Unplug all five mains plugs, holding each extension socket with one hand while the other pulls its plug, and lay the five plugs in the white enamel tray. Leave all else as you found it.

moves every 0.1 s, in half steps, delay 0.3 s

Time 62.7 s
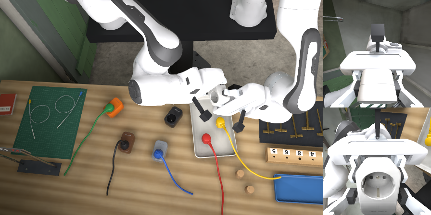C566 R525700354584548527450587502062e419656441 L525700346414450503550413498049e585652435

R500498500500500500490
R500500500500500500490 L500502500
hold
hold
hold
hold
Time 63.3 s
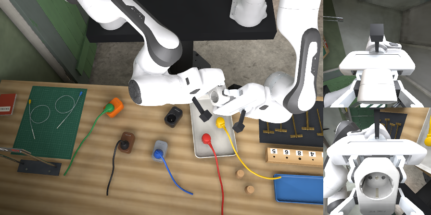C566 R525700354584548527450586502050e419656441 L525700346414450503550414498049e585652435

hold
L500500500500500500527
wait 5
R500500500
hold
R492494500
R478486501
R450478503498500502500 L500500500
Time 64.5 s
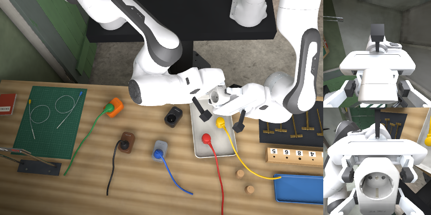C566 R525700354584548527450586502050e419656441 L525700346414450503550414498076e585652435

R422476508496500504500
R407488515495498512500
R403512521489498525500
R409536527486498533500
R411546529486498537500
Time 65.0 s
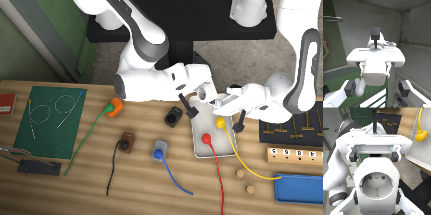C566 R507696357580554525444583499050e412647447 L525700346414450503550414498076e585652435

R415554528486496537500 L500500500
R417558526484496537500
R421560526484498537500
R425564528484498537500 L500500500
R427568528484498537500
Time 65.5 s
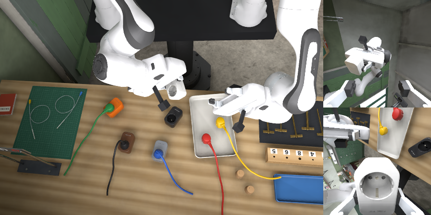C566 R483710364559579516421561487050e409635460 L525700346414450504550414498076e585652435

R429570526484498537500
R433574523484498535500
R439578523484498535500
R443582523484498537500
R449586521484498537500
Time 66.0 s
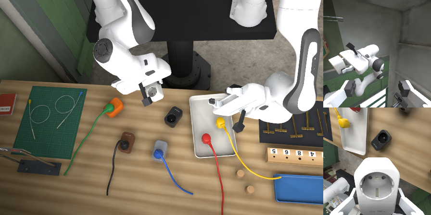C566 R466727371533594505408533480050e410630469 L525700346414450503550414498076e585652435

R459592516486498531500
R469598512489498523500
R480596509493498512500
R492584506
R500564502
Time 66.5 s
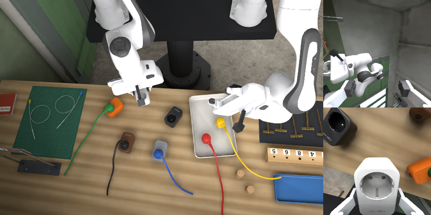C566 R453750375504600494403502476050e412632466 L525700346414450503550414498076e585652435

R502542500
R500522500
R500510500
R500504500500500500514
hold
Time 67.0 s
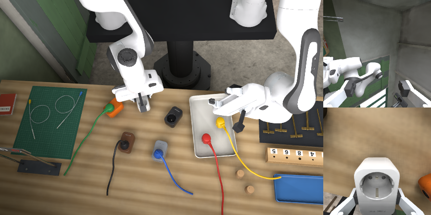C566 R452766376502600492403500476050e414638457 L525700346414450503550414498076e585652435

R500500500
hold
hold
hold
hold
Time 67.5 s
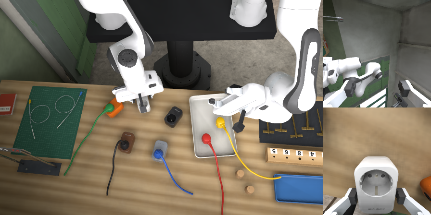C566 R452766376502600492403500476064e414638457 L525700346414450503550414498076e585652435

hold
R500482500
R498460500500502500482
R494434496500508500500
R488426495500516500500
R478438491500526500500
R470460492502532500500
R463476486502536500500
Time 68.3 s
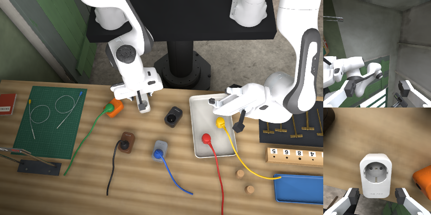C566 R451754375502600491402500482046e412633464 L525700346414450503550414498076e585652435

R461478484502538502500
R461482484502538502500
R459486484500536500500
R457490484500536500500
R457492484500536500500
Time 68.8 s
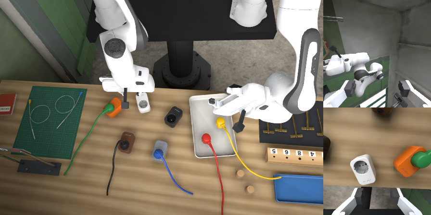C566 R442746372499600493401500513046e411630469 L525700346414450503550414498076e585652435

R457496484500536500500
R455498484500538500500
R457500484502538500500
R459502484502536500500
R461508484500530500500
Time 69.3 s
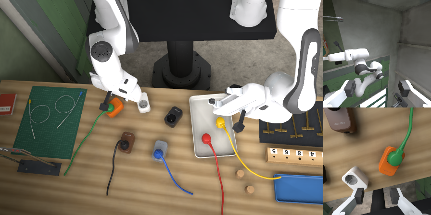C566 R429744368497600493413500550046e409630468 L525700346414450503550414498076e585652435

R465512486500526500500
R476516491500518500500
R484516495500508502500
R492510496
hold
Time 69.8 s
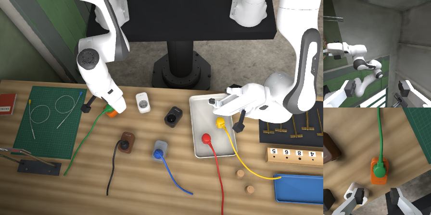C566 R420746364496600495430500572046e408632465 L525700346414450503550414498076e585652435

hold
hold
R500514500500498500497
R498530500
R498546500500496500500
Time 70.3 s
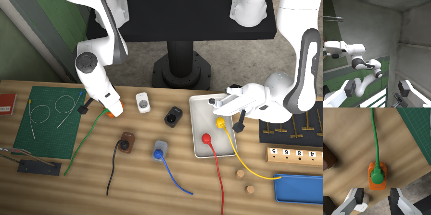C566 R419748364495600495431500572046e408633464 L525700346414450503550414498076e585652435

R498550498
R498542498
R498526498
R500510500
hold
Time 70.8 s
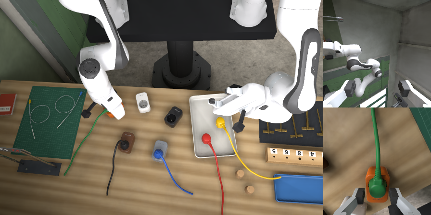C566 R418759363495600496429499570043e408637458 L525700346414450503550414498076e585652435

hold
R500500500500500500460
R500500498500500500460
R500500500500500500460
R500500500
hold
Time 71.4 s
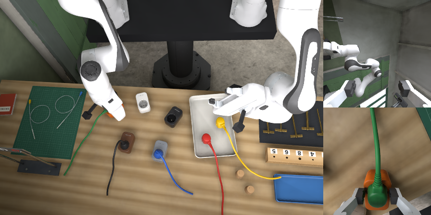C566 R418760363495600495429500570043e408637457 L525700346414450503550414498076e585652435

R500500500500500500466
hold
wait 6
R500482500
R502460500
R504430498
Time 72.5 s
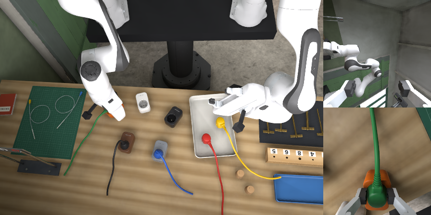C566 R418760364495600495429499570033e408637457 L525700346414450503550414498076e585652435

R508410498500498498500
R518398495499492490500
R530400492499486482500
R542408490499482476500
R552416489499480472500
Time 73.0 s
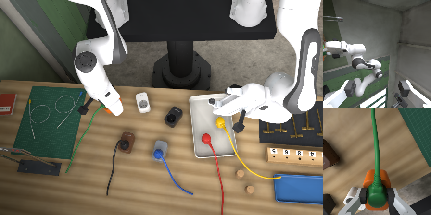C566 R420741363498600494427503568033e407631467 L525700346414450503550414498076e585652435

R561422485498478470500
R565430485498478470500
R571436482498478470500
R577440482498476470500
R581446482500476470500
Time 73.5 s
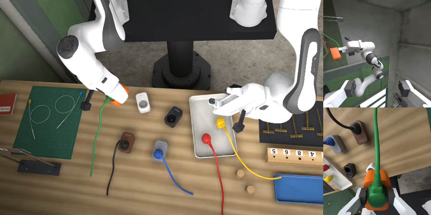C566 R434719359524597494419523553033e407628473 L525700346414450503550414498076e585652435

R583452482498478468500
R585456480498478468500
R587460479498478468500
R589464479498478468500
R589468481498478468500
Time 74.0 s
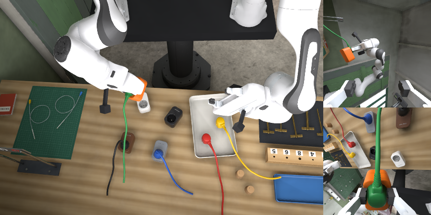C566 R456704354550587501419547535033e408630468 L525700346414450503550414498076e585652435

R591472481498478468500
R593474479498478468500
R593478479498478468500e505548440
R593484481498478470500e507556438
R593488481498478468500
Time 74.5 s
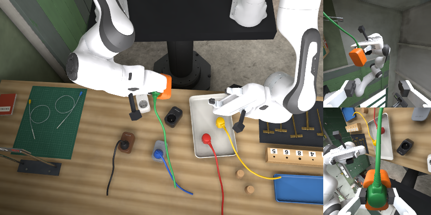C566 R481695349571570512429569517033e410638456 L525700346414450503550414498076e585652435

R599492483498478468500
R597504483499484476500
R593516487499490484500
R580526492
R564532497 L500500500500500500460
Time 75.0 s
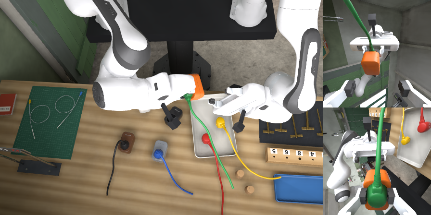C566 R506693344582551527447585502033e416656440 L525700346414450503550414498076e585652435

R544526498 L500500500500500500460
R530518498 L500500500500500500460
hold
R504502502
R500498500500500498500 L500500500500500500460
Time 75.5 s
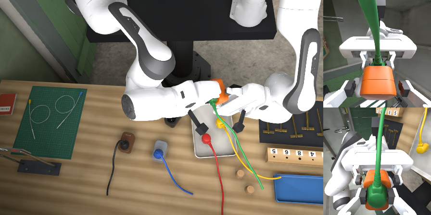C566 R522699343583548528449586501033e424668435 L525700346414450503550414498076e585652435

L500500500500500500490
L500500500500500500490
L500500502500500500490
hold
hold
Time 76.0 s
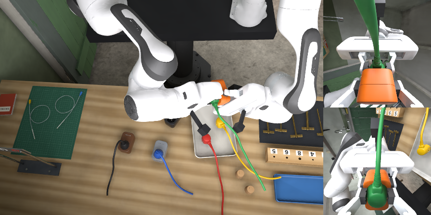C566 R522699343583548528450586501033e425668435 L525700346413450503550413498049e586652435

R488492495
R474486491
R465482488 L502502500
R463482484
R463482480
R461482480
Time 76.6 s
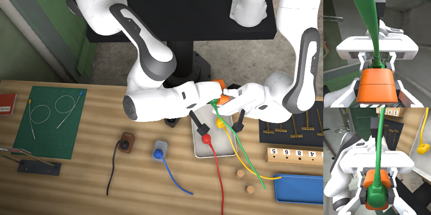C566 R520698343583548529450587501033e424667435 L523699347414450504550413498049e585652436

R461482478
R461482478
R461482476
R459482476
R457482476
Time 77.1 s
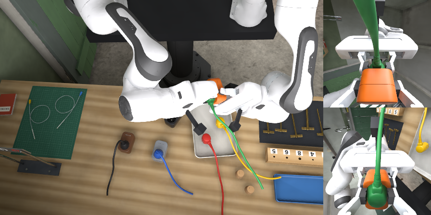C566 R518697343583547530450587502033e423667435 L521698346414449504551414498049e584652436

R457482476
R473488489 L508504500
R486492495
R486492493
hold
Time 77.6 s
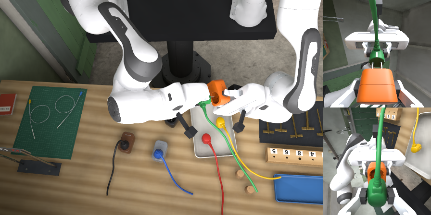C566 R511694339583547528450587502033e420667435 L525701346414450503550413498049e586652435

hold
hold
hold
hold
hold
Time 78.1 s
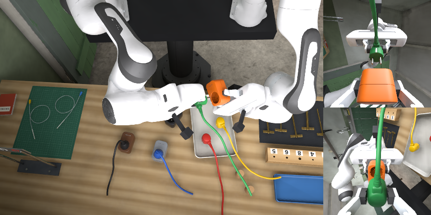C566 R509693338583547528450587502033e419667434 L525700346414450503550413498049e585652435

hold
hold
hold
hold
hold
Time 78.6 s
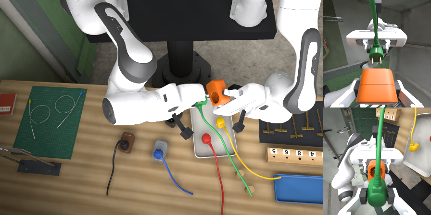C566 R509693338583547528450587502033e419667434 L525700346414450503550413498049e585652435

hold
R500510508500502502500 L514500499
R505522516498504506500 L532500498
R515536525495506518500 L558500499
R524546531491510528500 L576500498
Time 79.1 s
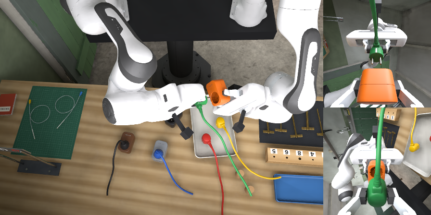C566 R510693339583548528450586502033e419666435 L525700346414450503550414498049e586652435

R528550533490514533500 L590498497
R526548531488514535500 L594500497
R526548529490514535500 L592500497
R528548529490514535500 L590500497
R528550529490514535500 L576500496e522512495
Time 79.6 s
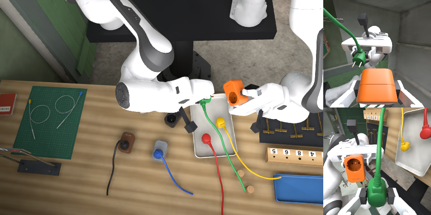C566 R515706347572568517431572503033e423654443 L546700345413450503550413498049e594653435

R527548527490514535500 L562502497
R525548527488514535500 L538500498
R525550527488512535500 L524500501
R525552527490512533500 L510500499
R523554523490514533500
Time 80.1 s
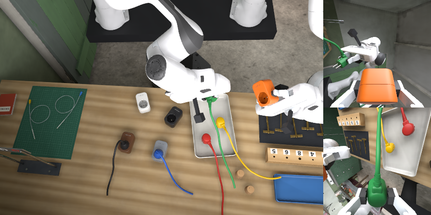C566 R522719354548588502412548508033e432650450 L565700345413450503550413498049e600656435

R521554523490514535500
R521554523490514535500
R521554521488514535500
R519560521488512533500
R517570519491510526500
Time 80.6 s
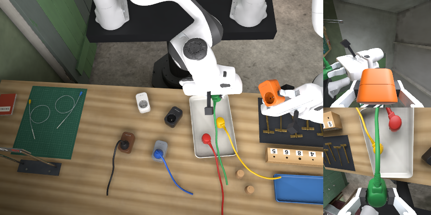C566 R528733360518598490403520517033e445654455 L567701345414450503550413498049e601656434

R513578513493508520500
R506578506
R504566502
R498546498
R500530500500500500500
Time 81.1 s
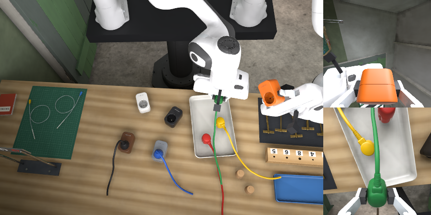C566 R532752365496598483403500524033e456665456 L567701345414450503550413498049e600656434

R500514502
R500508500500500500519
hold
hold
hold
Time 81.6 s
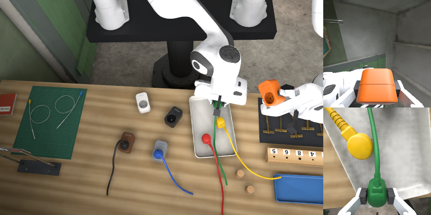C566 R532760365496598483403500524033e457668454 L567701345414450503550413498049e601656434

hold
hold
hold
hold
R502482502
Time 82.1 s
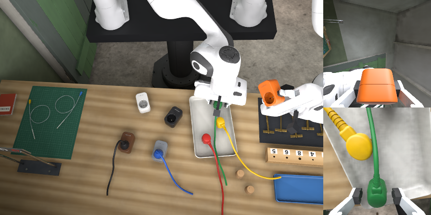C566 R532760365496598483403500524052e457668454 L567700345414450503550413498049e600656434

R500458504500500498518
R498426502502496492500 L500498502
R492412500505494486500
R488418495509490478500
R486434491510486469500
R481444485512486465500
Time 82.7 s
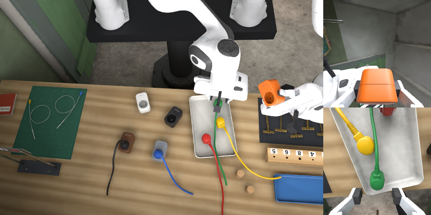C566 R531746365502599484403506522054e452660456 L567700345414450503550413498049e600656435

R479442485512486465500
R479442485512486465500
R477442483512486465500 L498500500
R477444481512486465500 L486500499
R477444481512486465500 L470500500
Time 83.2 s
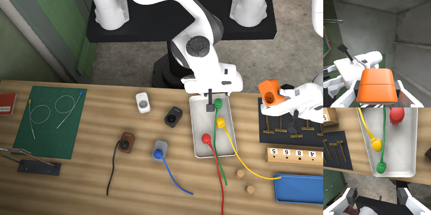C566 R526728361536593497407536510070e438650454 L567700345414450503550413498049e601656435

R475446481512484465500 L442500501
R475444479512484463500 L422500502
R475444479512486463500 L408498505
R475444479514486465500 L408498503
R475444481512484465500 L406500503
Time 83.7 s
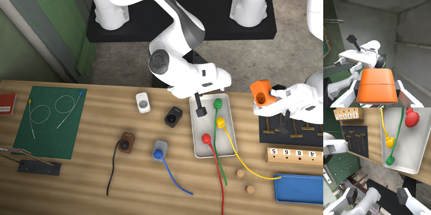C566 R520714357561579511421561503070e426648450 L555701345414450504550414498049e596655435

R477444479512484463500 L410500503
R491448480512486467500 L424500504
R509456486511488471500 L440500501e472496501
R534486502507492482500 L460500502
R547516514 L474498501
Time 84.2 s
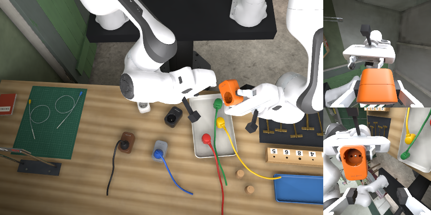C566 R516698351580552528445584501070e418653443 L529700346414450504550414498049e588653435

R547526520
R529518511
R510510501 L500500500
hold
hold
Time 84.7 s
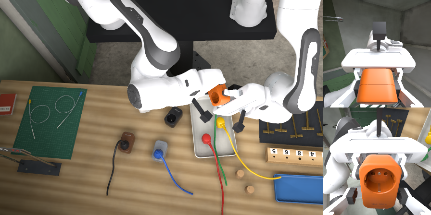C566 R525700354582547531450587501070e421658440 L525700346414450503550413498049e585652435

R498498500500502500460
R500500500500500500460
R500500500500500500460
L500500500
R500500500500500500460
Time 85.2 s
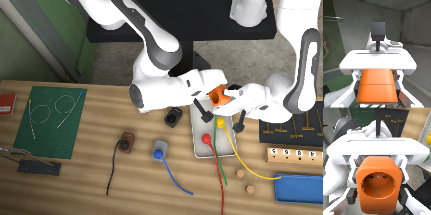C566 R525700354583547531450587501070e421658440 L525700346414450503550413498049e585652435

R502498500500500500460
R502500500500500500490
R500498500500500500490
R500498500500500500490
hold
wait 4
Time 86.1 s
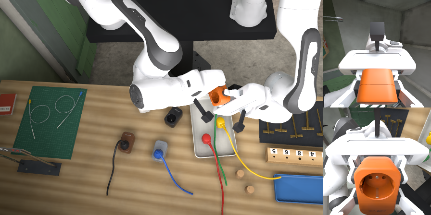C566 R525700354582547531450586502050e421658440 L525700346414450503550414498049e585652435

L500502500500500500527
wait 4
L500498500
R490496501
R474486501
R448478503
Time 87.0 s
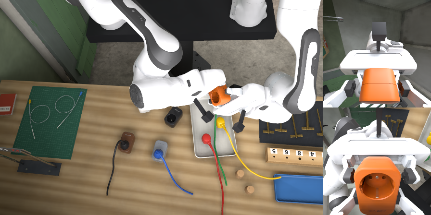C566 R525700354582547531450586502050e421658440 L525700346414450503550414498076e585652435

R420476506500504504500 L500500500
R402486507501510512500
R398504511501516524500
R405524515504518530500
R407532515502522532500 L500500500
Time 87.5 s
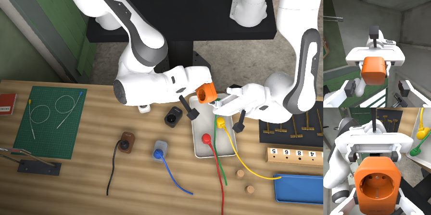C566 R509696355582550527447585504050e413648446 L525700346414450503550414498076e585652435

R409536513502522534500
R413538515502522534500
R415542512502524532500
R413544515502524532500
R415546514502522534500
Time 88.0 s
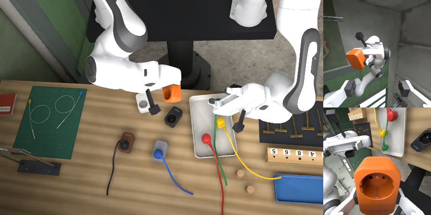C566 R483704359569571513428567519050e409635461 L525700346414450503550414498076e585652435

R417548514504522534500
R419550514504524532500
R419552514502524532500
R421554514502524534500
R423558512502524534500
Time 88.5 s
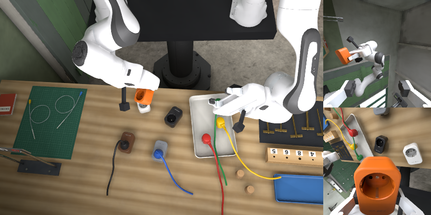C566 R458718364546589502418541541050e408629470 L525700346414450503550414498076e585652435

R427562512502522532500
R429564514502522532500
R433568513502524534500
R435574511502524534500
R442584511501518528500
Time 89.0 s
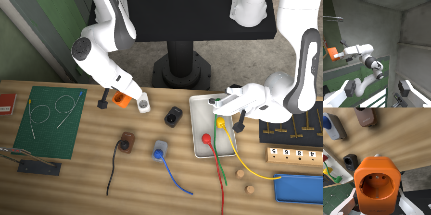C566 R437734368517599497421515560050e408628472 L525700346414450503550414498076e585652435

R452594508501514520500
R470594508499508512500
R486586503
R498566500
R502546500
